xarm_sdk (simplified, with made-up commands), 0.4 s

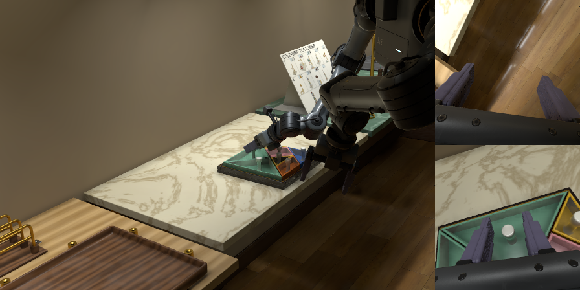R 389 -470 65, 54 -61 -58, -75 -66 0, 44. L 281 133 199, 15 -35 -93, -92 30 -26, 94. Base. Camera 591 1323 770, -4 -93 -36, -100 6 -4
right.set_servo_cartesian([389.5, -469.6, 65.0, -180.0, -54.9, -48.5])
right.set_gripper_position(400)
left.set_servo_cartesian([280.5, 132.9, 199.0, -164.0, -15.7, -112.7])
left.set_gripper_position(850)
base.move(0.0, 0.0, 0.0)

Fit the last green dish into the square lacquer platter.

right.set_servo_cartesian([388.0, -467.4, 109.4, -180.0, -54.8, -48.6])
left.set_servo_cartesian([280.6, 132.9, 199.1, -164.0, -15.7, -112.7])
base.move(0.1, 0.1, 0.0)
